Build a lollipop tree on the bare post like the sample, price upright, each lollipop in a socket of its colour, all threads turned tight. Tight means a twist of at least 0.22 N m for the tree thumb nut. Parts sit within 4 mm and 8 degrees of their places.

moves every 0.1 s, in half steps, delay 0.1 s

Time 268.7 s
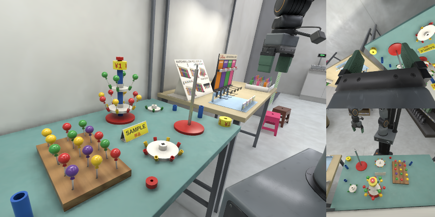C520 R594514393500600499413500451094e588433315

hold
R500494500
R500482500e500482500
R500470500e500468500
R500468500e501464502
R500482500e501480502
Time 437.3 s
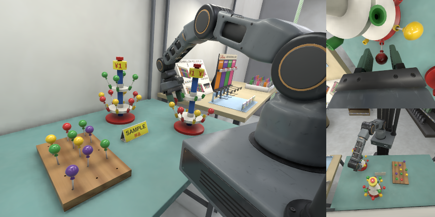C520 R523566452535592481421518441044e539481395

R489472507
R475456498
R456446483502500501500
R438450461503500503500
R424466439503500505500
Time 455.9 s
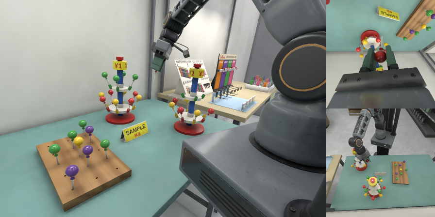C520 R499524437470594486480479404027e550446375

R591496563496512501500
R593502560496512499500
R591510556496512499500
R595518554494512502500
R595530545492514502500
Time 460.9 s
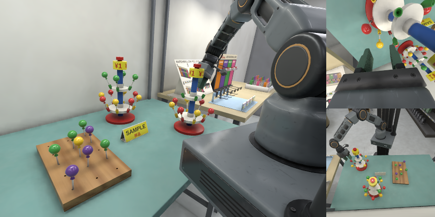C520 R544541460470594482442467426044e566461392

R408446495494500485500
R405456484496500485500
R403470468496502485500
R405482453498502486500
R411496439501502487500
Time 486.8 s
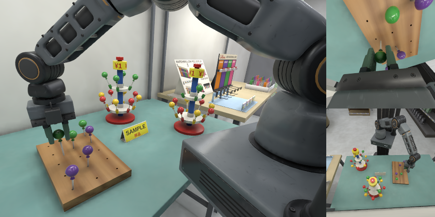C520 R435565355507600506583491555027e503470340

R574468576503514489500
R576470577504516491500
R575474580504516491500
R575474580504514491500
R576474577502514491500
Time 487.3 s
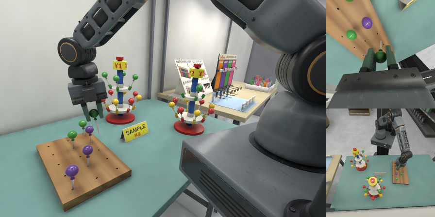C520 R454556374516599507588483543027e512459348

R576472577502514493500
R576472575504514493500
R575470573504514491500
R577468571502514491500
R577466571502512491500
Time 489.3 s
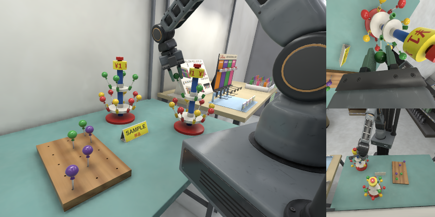C520 R520533436539592505592461504027e542447372

hold
R502504501499500498500
R507514504
R512522507498502499500
R514526505
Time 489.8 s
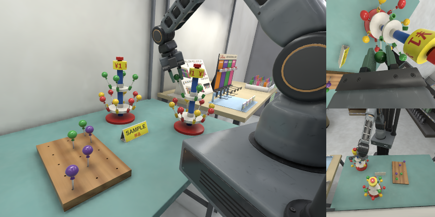C520 R521535437540592505592460504027e542448372

R513524501
R510522499
R506516500
hold
hold
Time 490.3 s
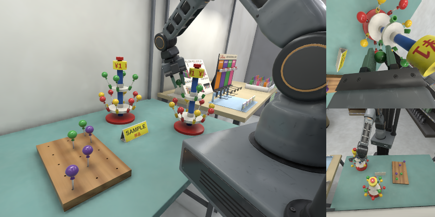C520 R523540437540592504592460503027e542450375

hold
R500500500500500500517
hold
hold
hold
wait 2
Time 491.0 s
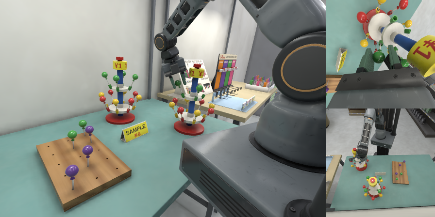C520 R523540437540592504592460503042e542450375

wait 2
R496490499
R489472499
R471458491501498502500
R448456476499494502500
R425470460495488505500
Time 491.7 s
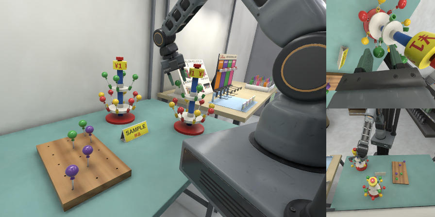C520 R521536436540592504592460504044e542448373

R411496445494484508500
R407516440494482510500
R408528435495484512500
R408534435495484512500
R411538437495484512500
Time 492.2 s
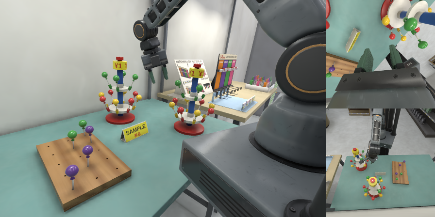C520 R499535423532595505593467518044e534448366

R411542437495484514500
R413542436495486514500
R413542436495486512500
R413540436495484512500
R412540432495484512500
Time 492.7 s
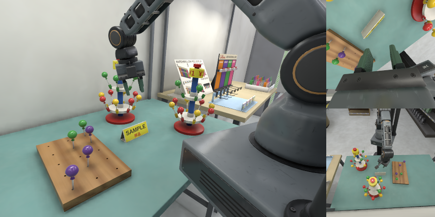C520 R476545406522597505592478531044e524453362

R411538430495484512500
R413536430495484512500
R414534432495484514500
R414534432495484514500
R412536432495482514500
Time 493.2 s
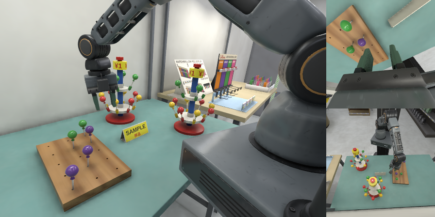C520 R453555388512599503588489545044e513461356

R420536439495484514500
R435534451497488511500
R453532465498492509500
R472528480500496506500
R488518493499498504500
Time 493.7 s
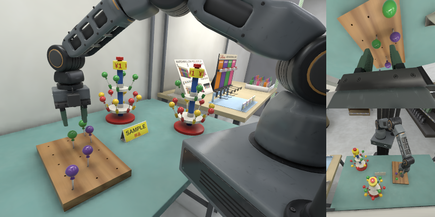C520 R434564373502600500583498556044e504473350

R498508499
R500502500
hold
hold
R502510499505500503500
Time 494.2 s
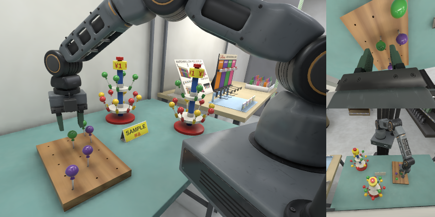C520 R433567372500600500582500557044e503475350

R501524498510500506500
R501538498510500506500
R500544500507500504500
R499538502505500503500
R499526502
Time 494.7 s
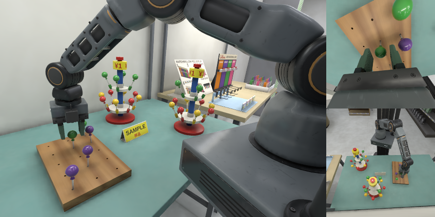C520 R433575372496600507582499557044e501477349

R499514502
R501504502
hold
hold
R500500500500500500478
hold
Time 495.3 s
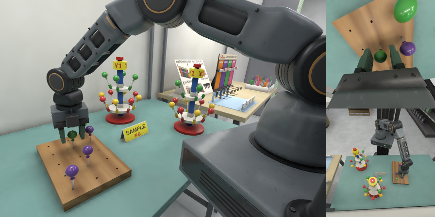C520 R433577372496600507582500557044e501478349

hold
hold
hold
hold
R500496500
R502480499
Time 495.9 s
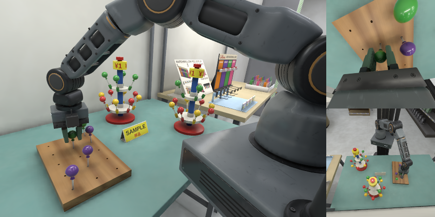C520 R433577372496600507582500557027e501478349

R506460498
R529440501497506497500
R555434506492512492500
R581440518487518489500
R596450528486522485500
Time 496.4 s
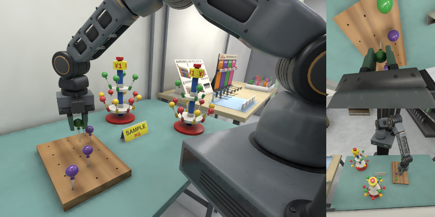C520 R440565373499600504585499552027e506468349

R600458542486526487500
R596462551485526490500
R589464563485526490500
R583464573487526491500
R575464581490524492500
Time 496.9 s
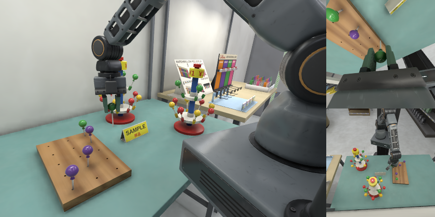C520 R464554386508599490594496532027e519455356

R568464585490522494500
R563466591492520494500
R559468592493518496500
R559470592493516496500
R560470594494516493500
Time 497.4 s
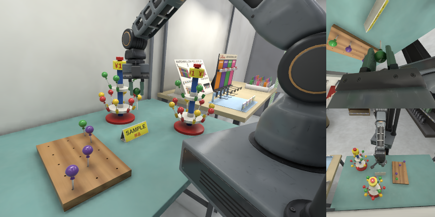C520 R481545408509598480599493515027e529453367

R561470591494516493500
R565470588494516493500
R570470585492516494500
R571472582492518494500
R577474579492520494500
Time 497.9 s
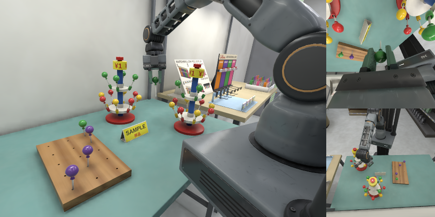C520 R498537431511595472599488501027e536458379

R582474576494520493500
R585476571494520493500
R590478565493522496500
R593484560493526496500
R591490555493526498500
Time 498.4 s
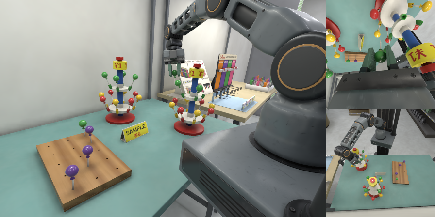C520 R520531450509593464597483482027e545466390

R584498544495524497500
R572506531496520499500
R549512514498514499500
R526514504500508500500
R510512497
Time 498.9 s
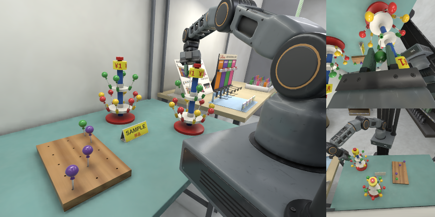C520 R538532459504591459592481465027e556474398

hold
hold
hold
R499508496501500498500
R500518494
R499524490502498499500
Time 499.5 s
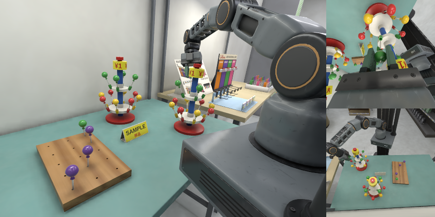C520 R538533458504592460592481465027e556473397

R501526489502498499500
R501524489
R501522489
hold
hold
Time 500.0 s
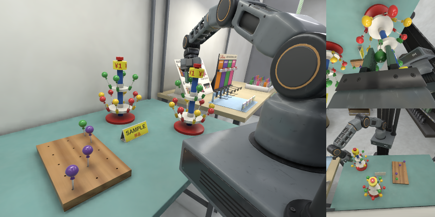C520 R538540455505592461592481466027e555470396

hold
R500500500500500500517
hold
hold
hold
hold
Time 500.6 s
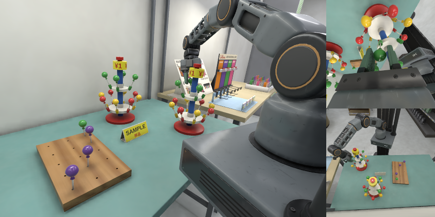C520 R538540455505592461592481466038e556470396

hold
R499490504
R499474513
R486456516500502500500
R464444512502504499500
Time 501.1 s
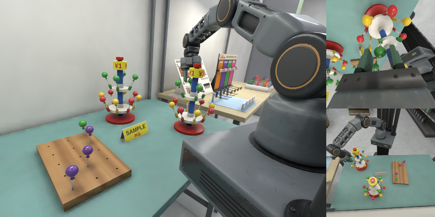C520 R538536457505592461592481466044e555471396

R435448498506504500500
R410464480508506500500
R397482463506508500500
R395494453506508500500
R397500449507508502500
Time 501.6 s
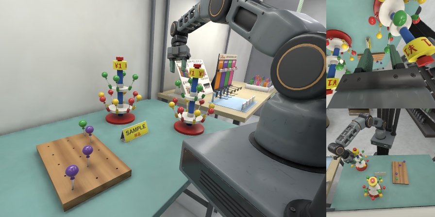C520 R518527453503594466590482460044e548469393

R401506446507508502500
R404512441507508502500
R409518437507508504500
R412522434505508505500
R413526430505506503500
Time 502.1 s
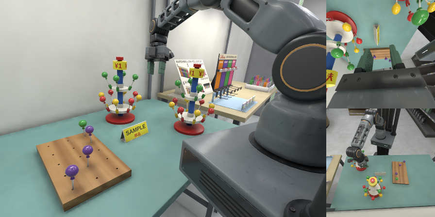C520 R493530437499596472587487452044e538461383

R418530431504506501500
R419534430504506501500
R421540430503506503500
R421544430502506501500
R420546432504508501500
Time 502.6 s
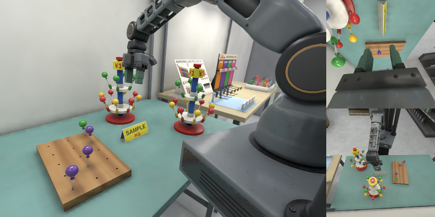C520 R470540417496597476584490447044e527460373

R417548437504508501500
R418550441503508503500
R417554445503508505500
R416556448505510505500
R415556454505510505500
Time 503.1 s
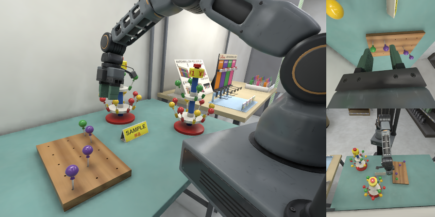C520 R448554402493598480580494440044e515469368

R424554462504508507500
R435550472504506507500
R452540482504506507500
R470532489
R486518495
